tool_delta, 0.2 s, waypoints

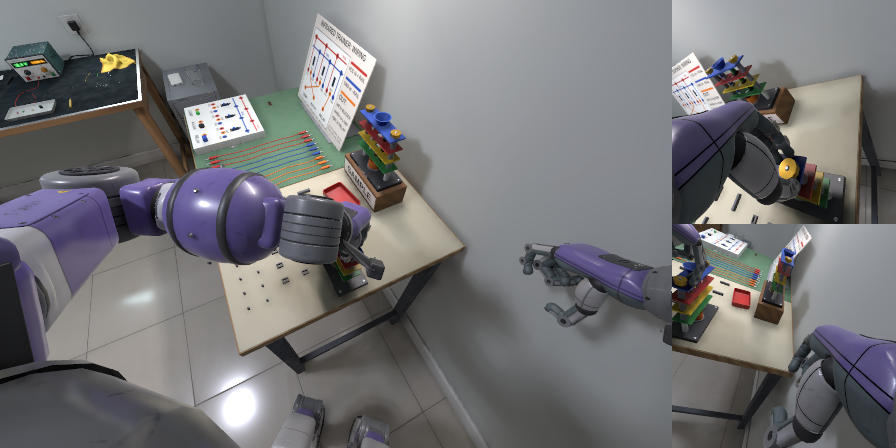R 320 403 153, -17 98 -2, -16 0 99, 30, tips 16 16 107, 16 78 108, 6 44 74, -10 40 66. L 31 436 253, 0 100 0, -43 0 -90, 25, tips 15 -26 124, 24 -66 126, 6 -67 125, -10 -40 66. Base. Camera 605, 0 82 58, 100 0 0

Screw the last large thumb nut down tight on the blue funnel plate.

R500500500500500500501t499500500i500500500m500500500r500500500 L501500501500500513491t500496500i500506500m500504500r500500500 B500500500
